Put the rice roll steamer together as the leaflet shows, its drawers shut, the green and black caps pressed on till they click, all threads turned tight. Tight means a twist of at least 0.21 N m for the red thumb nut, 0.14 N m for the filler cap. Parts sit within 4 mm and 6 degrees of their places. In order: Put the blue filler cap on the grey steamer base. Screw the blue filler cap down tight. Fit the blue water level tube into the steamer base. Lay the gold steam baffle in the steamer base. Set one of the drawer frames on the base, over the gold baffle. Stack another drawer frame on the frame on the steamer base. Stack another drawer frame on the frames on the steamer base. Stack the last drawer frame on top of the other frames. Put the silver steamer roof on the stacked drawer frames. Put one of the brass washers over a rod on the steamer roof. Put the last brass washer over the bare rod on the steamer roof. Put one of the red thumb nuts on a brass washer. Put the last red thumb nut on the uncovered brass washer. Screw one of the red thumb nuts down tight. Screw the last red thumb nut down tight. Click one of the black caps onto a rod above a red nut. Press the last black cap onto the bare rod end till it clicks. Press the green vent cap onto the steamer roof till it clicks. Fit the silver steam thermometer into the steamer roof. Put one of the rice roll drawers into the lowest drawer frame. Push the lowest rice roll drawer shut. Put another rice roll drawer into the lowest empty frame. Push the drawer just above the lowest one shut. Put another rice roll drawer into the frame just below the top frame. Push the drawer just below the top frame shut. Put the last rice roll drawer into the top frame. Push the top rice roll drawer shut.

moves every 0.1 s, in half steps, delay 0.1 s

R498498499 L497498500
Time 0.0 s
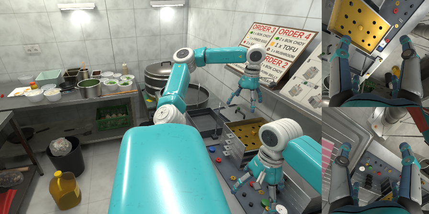C532 R568628331499600500495500600126t500427623i572500623m500572623r428500623e587589264 L590606425500600500505500400126t500573623i573500623m500427623r427500623e524566452

R498494499 L497494500
R497486500e499492502 L498486499e505500504
R499474502e499482502 L498474499e508494506
R499464502e499474502 L497464500e506484508
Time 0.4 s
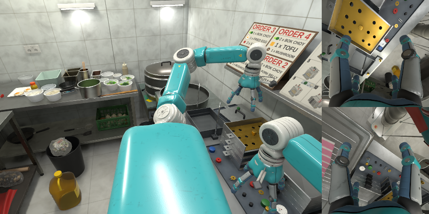C532 R567626331499600500495500600126t500427623i572500623m500572623r428500623e587588264 L590604425500600500505500400126t500573623i573500623m500427623r427500623e525566453

R497456500e499466502 L497456500e506474505
R497448500e499458502 L499448502e507470504
R498444499e497456500 L500442500e509468502
R498450499e498458499 L498450499e506468502
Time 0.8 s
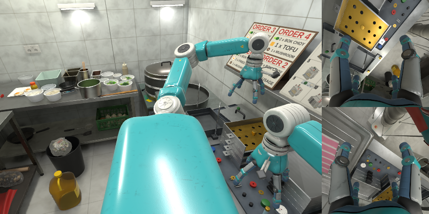C532 R568616331499600500495500600126t500427623i572500623m500572623r428500623e587581264 L590594425500600500505500400126t500573623i573500623m500427623r427500623e526561454

R498454499e499460502 L497454500e503468503
R497458500e499462502 L497456500e503466503
R497456500e499460502 L498454499e504466501
R498456499e500462500 L498456499e504466501
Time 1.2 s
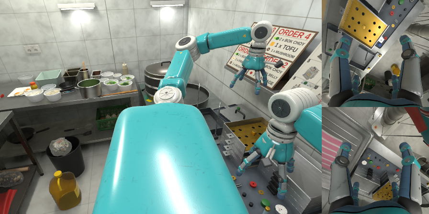C532 R567607331499600500495500600126t500427623i572500623m500572623r428500623e586571264 L590584425500600500505500400126t500573623i573500623m500427623r427500623e527554454

R498456499e500462500 L497458500e503468503
R497456500e499460502 L497456500e503466503
R499456502e499460502 L498456499e504466501
R499456502e500462500 L500456500e504468501
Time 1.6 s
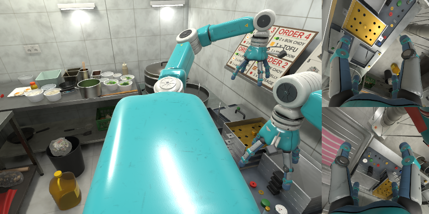C532 R567596331499600500495500600126t500427623i572500623m500572623r428500623e586560265 L590573425500600500505500400126t500573623i573500623m500427623r427500623e528544455

R498458499e500464500 L499458502e504468501
R498460499e500464500 L497460500e503468503
R497458500e500464500 L498458499e503468503
R497456500e500462500 L498456499e504468501
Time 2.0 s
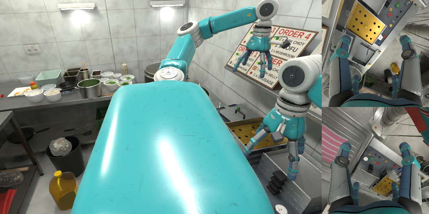C532 R568589331499600500495500600126t500427623i572500623m500572623r428500623e586554265 L590566425500600500505500400126t500573623i573500623m500427623r427500623e529539455

R498458499e500464500 L497458500e506472502
R500462500e500466500 L497462500e505474504
R499470502e502470501 L497470500e502474504
R497482500 L497480500e502488504
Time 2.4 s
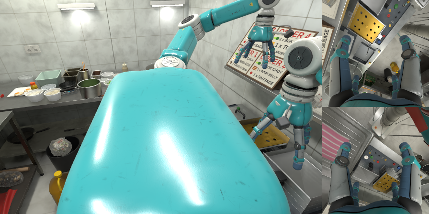C532 R568580331499600500495500600126t500427623i572500623m500572623r428500623e586546265 L590558425500600500505500400126t500573623i573500623m500427623r427500623e530533455

Le503502503
R498496499
L500496500
hold
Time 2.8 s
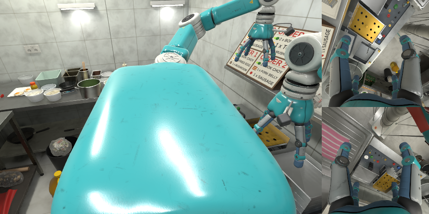C532 R568579331499600500495500600126t500427623i572500623m500572623r428500623e586544265 L590556425500600500505500400126t500573623i573500623m500427623r427500623e531531456

hold
R497496500 B500500501
B497500505
B493500514
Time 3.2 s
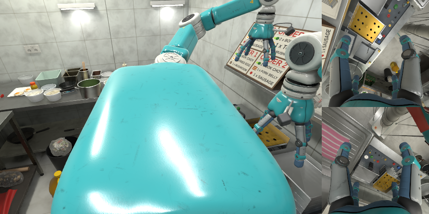C532 R568579331499600500495500600126t500427623i572500623m500572623r428500623e586544265 L590556425500600500505500400126t500573623i573500623m500427623r427500623e531531456

B490500525
L489494501 B486500535
B481501544
B477502552
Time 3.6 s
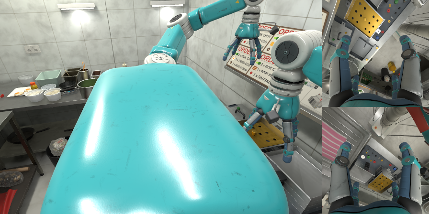C532 R561579335499600500487500599126t500427623i572500623m500572623r428500623e585544269 L577556430500600500513500401126t500573623i573500623m500427623r427500623e518531456

R497498500 L497498500 B474503564
B471504576
L496498502 B468504588
R497496500 B466505599
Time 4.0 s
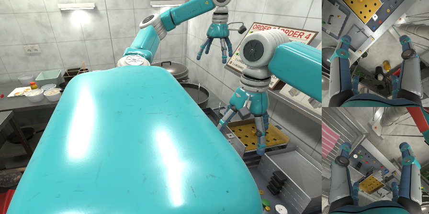C532 R546579341499600500474500597126t500427623i572500623m500572623r428500623e579544278 L549556437500600500526500403126t500573623i573500623m500427623r427500623e489531455

L494496498501498498500 B465506603
R500498500 L498496499 B464508606
R500498500 L500496500500500500500 B464509609
B464510610
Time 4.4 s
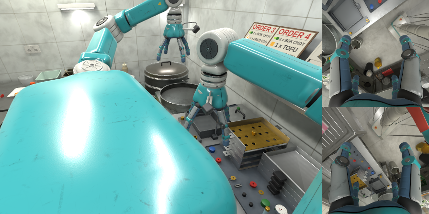C532 R525579347499600499453500588126t500427623i572500623m500572623r428500623e571544292 L505556442501600500547500412126t500573623i573500623m500427623r427500623e444531446

B465512608
B468515603
B470516602
B473517600
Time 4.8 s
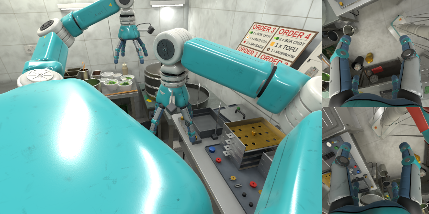C532 R502579348500600499435500576126t500427623i572500623m500572623r428500623e559544306 L462556436501600500566500425126t500573623i573500623m500427623r427500623e401531426

B476518594
B478520586
B481521578
L503498500 B485522570
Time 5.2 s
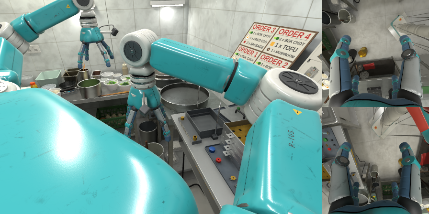C532 R484579347500600499421500561126t500427623i572500623m500572623r428500623e547544317 L427556425501600501579500439126t500573623i573500623m500427623r427500623e365531400

B488523562
B492524552
L503498500 B496525540
B502526525
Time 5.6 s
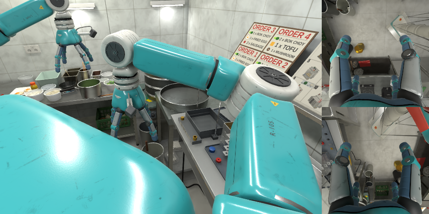C532 R476579347500600499415500553126t500427623i572500623m500572623r428500623e542544322 L413556419500600501585500447126t500573623i573500623m500427623r427500623e355531390

B510527517
L502498504 B522527509
R505500504 B532527508
B541526517
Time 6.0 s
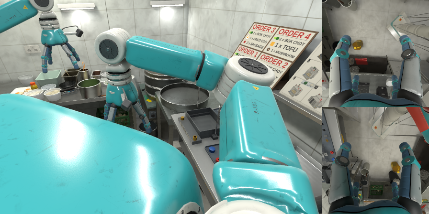C532 R472579354500600500411500545126t500427623i572500623m500572623r428500623e540544336 L402556420501600501590500456126t500573623i573500623m500427623r427500623e347531384

B550526527
B557527534
R497498503 L496500502 B562528538
B565528542
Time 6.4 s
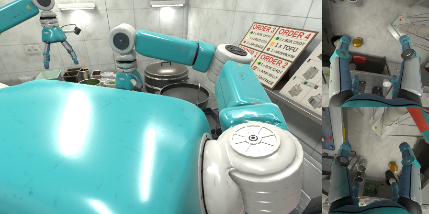C532 R473579378500600499405500532126t500427623i572500623m500572623r428500623e542544367 L394556434500600501595500469126t500573623i573500623m500427623r427500623e344531389

B568529544
B567530543
B564531539
B560532534
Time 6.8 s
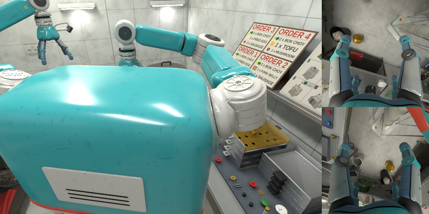C532 R468579409500600499401500513126t500427623i572500623m500572623r428500623e538544410 L380556448500600500599500487126t500573623i573500623m500427623r427500623e339531394

B554533528
B546534521
B537535512
L501496493 B527536502
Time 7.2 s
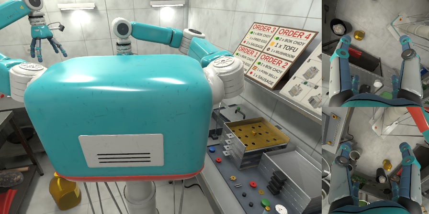C532 R461579432500600499400500498126t500427623i572500623m500572623r428500623e529544444 L368556458500600500600500502126t500573623i573500623m500427623r427500623e335531398

B515537492
hold
hold
L504496495500502500500
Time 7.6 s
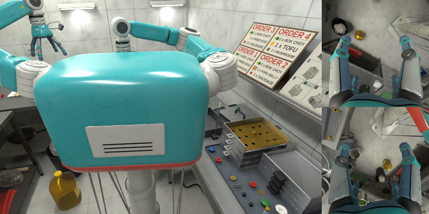C532 R460579437500600499400500498126t500427623i572500623m500572623r428500623e527544455 L367556464500600501600500502126t500573623i573500623m500427623r427500623e334531403

hold
hold
hold
hold
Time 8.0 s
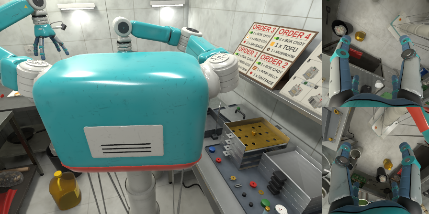C532 R461579438500600499400500499126t500427623i572500623m500572623r428500623e528544453 L368556464500600500600500501126t500573623i573500623m500427623r427500623e335531406

hold
hold
hold
R507504514497478500500t500506500i494500500m500494500r506500500e517490501 B500500500
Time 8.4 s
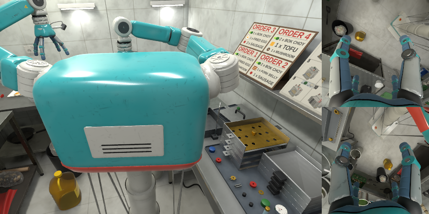C532 R461579438500600499400500499126t500427623i572500623m500572623r428500623e528544453 L368556464500600500600500501126t500573623i573500623m500427623r427500623e335531406

R518514531494452500500t500512500i488500500m500488500r512500500e530480502
R531524550490434502500t500511500i489500500m500489500r511500500e541494504
R535532545489420504500t500509499i490500499m500490499r510500499e542524506 L496498492
R548546530492410506500t500506500i490500500m500490500r510500500 L491494482
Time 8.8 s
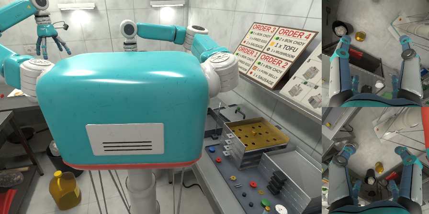C532 R466583447500600493407498462109t500439623i561500624m500561624r439500624e535542454 L369556466500600500600500500126t500573623i573500623m500427623r427500623e336531407

R569560527496408507500t500505500i489500500m500489500r511500500
R591574519499416507500t500505500i488500500m500488500r512500500 L506498505
R600584506500424506500t500506500i489500500m500489500r511500500
R600586490502432504500t500508500i489500500m500489500r511500500 L502498501
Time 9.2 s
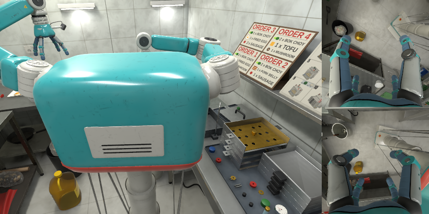C532 R482598451500600491450492414089t500446623i548500623m500548623r452500623e550554455 L368556464500600500600500501126t500573623i573500623m500427623r427500623e335531406

R601584480503436505500t500508500i488500500m500488500r512500500
R602584479503438505500t500509500i488500500m500488500r512500500 L500496494
R601584483505440504500t500508500i493500500m500493500r507500500 L503496500
R599586485505442504500t500511500i494500500m500494500r506500500
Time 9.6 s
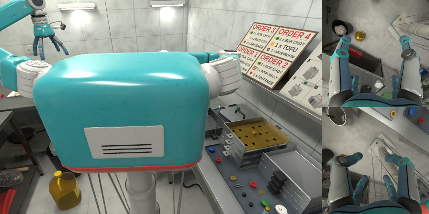C532 R504618447500600493496493400066t500456623i535500624m500535624r465500624e573566448 L368556464500600501600500501126t500573623i573500623m500427623r427500623e335531405

R599584482503442503500t500512500m500496500 L500498500
R599582479503442503500t500504499i492500498m500492498r508500498
R600582477503442503500t500514495i477500491m500477491r523500491
R599586482503440503500t500504499i495500499m500495499r505500499
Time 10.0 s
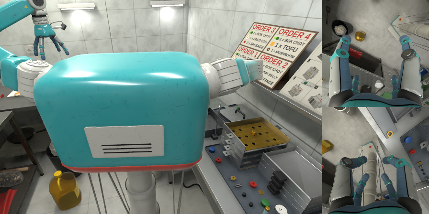C532 R526637444500600495539496408048t500466623i528500623m500528623r472500623e593572434 L368556464500600500600500501126t500573623i573500623m500427623r427500623e335531406

R598588486504440501500t500514496i485500494m500485494r515500494
R598586483504442501500t500497502i512500504m500512504r488500504
R596582479504444501500t500496502
R576564478503458500500
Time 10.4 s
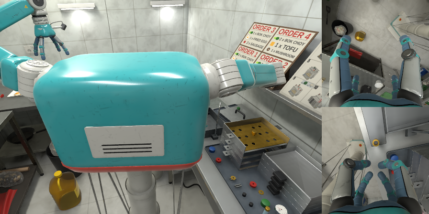C532 R547656441500600498574498433032t500475621i520500620m500520620r480500620e607572419 L368556464500600500600500501126t500573623i573500623m500427623r427500623e335531406

R554542480503472500500
R544534482502478501500e511492481
R541534482502478501500e502470507
R544540479500478500500e491462529
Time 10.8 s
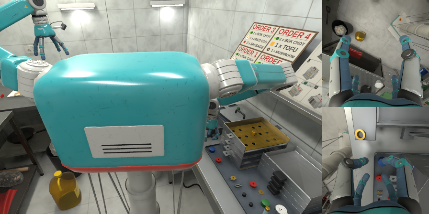C532 R560667437500600499587500451046t500470623i530500623m500530623r470500623e612571411 L368556464500600500600500501126t500573623i573500623m500427623r427500623e335531406

R544544479501482498500e486474532
R531542485501488498500e488498521
R516534490500492500500e491514511
R508520494e496510505
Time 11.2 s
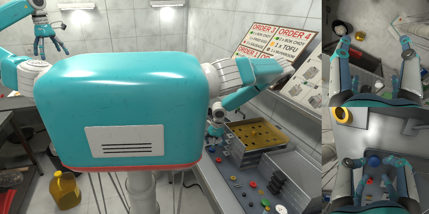C532 R567676433500600500593500462046t500470623i530500623m500530623r470500623e609566417 L368556464500600500600500501126t500573623i573500623m500427623r427500623e335531406

hold
hold
hold
hold
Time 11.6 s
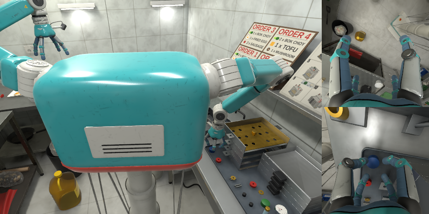C532 R568678433500600500593500463046t500470623i530500623m500530623r470500623e609568417 L368556464500600500600500501126t500573623i573500623m500427623r427500623e335531406

hold
R497496497
hold
hold
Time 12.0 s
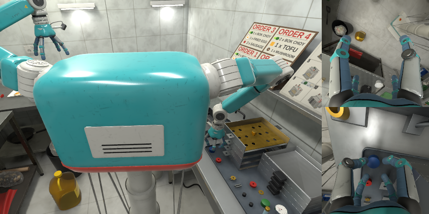C532 R568678433500600500593500463046t500470623i530500623m500530623r470500623e609568417 L368556464500600500600500501126t500573623i573500623m500427623r427500623e335531406

hold
R497500500502512501500e495502506
R493506502500522500500
R492512504500524500500e490512512
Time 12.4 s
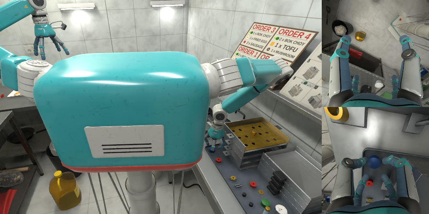C532 R567678433500600500591500457046t500470623i530500623m500530623r470500623e608568418 L368556464500600500600500501126t500573623i573500623m500427623r427500623e335531406

R493516502500520500500
R497518500
R501518498
R501512498
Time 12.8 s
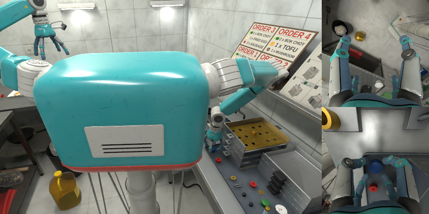C532 R566683433500600500585500448046t500470623i530500623m500530623r470500623e607571420 L368556464500600500600500501126t500573623i573500623m500427623r427500623e335531406

R498506499
R498502499
R500500500
hold
